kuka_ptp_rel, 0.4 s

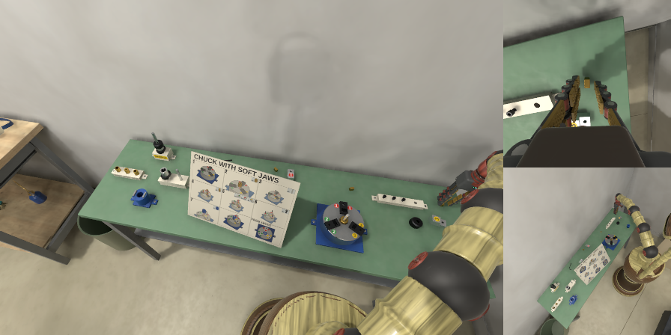R joints 39 68 10 36 0 65 -30, 678 -526 40, 0 0 -100, -16 -99 0, 28. Torso joints 319. Base. Camera 52 199 922, 57 13 -81, 21 -98 0

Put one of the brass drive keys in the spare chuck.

PTP_REL {A1 0.01, A2 0.62, A3 0.00, A4 -0.30, A5 0.02, A6 -0.36, A7 -0.01}
